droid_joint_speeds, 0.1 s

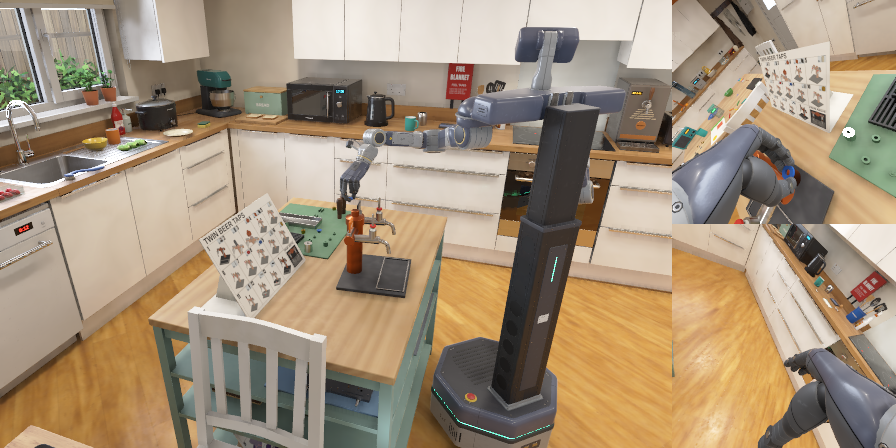R joints 95 24 -43 123 46 -105 -24, 330 -405 255, 0 0 -100, 100 0 0, 96, tips 15 -12 123, 21 106 124, 4 106 125, -13 107 122, -28 104 102. L joints -3 71 84 101 -84 -64 19, 281 578 255, 0 0 -100, 40 -92 0, 12, tips 14 -29 124, 24 -56 125, 6 -57 126, -10 -42 56, -22 -42 51. Torso joints 687. Base. Camera -1194 1183 877, 85 -32 -42, -35 -94 0

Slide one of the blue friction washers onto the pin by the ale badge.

[-0.01, 0.01, 0.00, 0.00, 0.01, -0.01, 0.01, 0.00, 0.000, 0.000, 0.000, 0.000, 0.000, 0.000, 0.000, 0.000, 0.000, 0.000, 0.000, 0.000, 0.000, 0.000, 0.000, 0.29, 0.34, -0.18, 0.41, -0.10, -0.08, -0.65, 1.00, -0.011, 0.021, 0.011, 0.001, -0.010, 0.007, 0.002, -0.010, 0.010, 0.000, 0.000, 0.000, 0.000, 0.000, 0.000, -0.003, 0.000, 0.000, 0.00]
